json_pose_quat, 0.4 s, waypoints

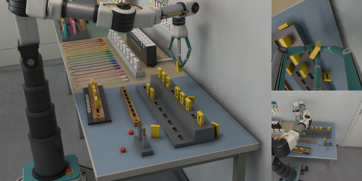R 692 -115 131, 1 0 -100, 61 -79 1, 8, tips 0 -13 199, 5 7 197, -6 7 197. Base. Camera 102 -1774 813, 19 89 -42, 97 -24 -6
{"arm": {"position": [0.692, -0.115, 0.131], "rotation": [0.001, 0.947, 0.322, 0.005], "gripper": 0.008, "thumb": [0.000, -0.013, 0.199], "index": [0.005, 0.007, 0.197], "middle": [-0.006, 0.007, 0.197]}, "base": [0.000, 0.000, 0.000]}

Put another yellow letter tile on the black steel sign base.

{"arm": {"position": [0.553, -0.163, 0.161], "rotation": [-0.005, 0.889, 0.457, -0.002], "gripper": 0.000, "thumb": [0.000, -0.001, 0.195], "index": [-0.001, -0.003, 0.194], "middle": [0.001, -0.003, 0.193]}}
